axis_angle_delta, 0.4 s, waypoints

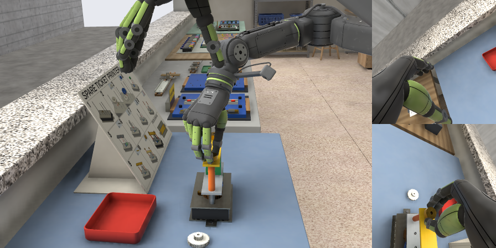R 505 -212 154, 1 -1 -100, 54 84 0, 17, tips 15 29 124, 24 62 126, 7 60 125, -10 42 56, -22 41 51. L 551 67 410, 0 0 -100, -100 0 0, 96, tips 15 12 123, 21 -106 124, 4 -106 125, -13 -107 122, -28 -104 102. Base. Camera 503 618 513, 6 -94 -33, -100 -5 -3

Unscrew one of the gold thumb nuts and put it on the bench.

right position: -0.2 0.0 0.0; rotation: 0.00 0.02 1.00 43.8; gripper: 0.2; thumb: 0.1 1.8 -0.6; index: -0.2 -1.2 -0.4; middle: -0.1 -1.0 -0.4; ring: 0.0 0.0 0.0; little: 0.0 0.0 0.0
left position: 0.0 0.1 0.0
base: 0.0 0.0 0.0
